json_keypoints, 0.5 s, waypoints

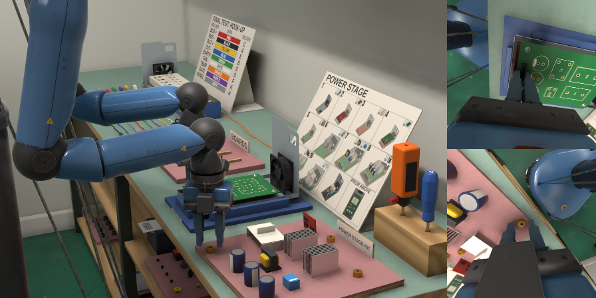R 296 -214 46, 0 0 -100, -87 50 0, 31. L 344 11 62, 0 0 -100, 100 0 0, 9. Base. Camera -138 -1462 704, 33 88 -33, 93 -36 -3
{"right": {"points": [296.1, -214.0, 165.7, 317.9, -226.6, 45.7, 273.4, -201.1, 45.8]}, "left": {"points": [343.9, 10.8, 182.2, 358.5, 11.0, 62.3, 329.4, 11.0, 62.2]}, "base": [0.0, 0.0, 0.000]}

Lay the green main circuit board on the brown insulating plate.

{"right": {"points": [296.0, -213.9, 165.8, 317.8, -226.5, 45.7, 273.4, -201.1, 45.9]}, "left": {"points": [343.5, 10.8, 178.9, 354.0, 11.0, 59.0, 334.0, 10.9, 58.9]}, "base": [0.1, -0.1, 0.000]}
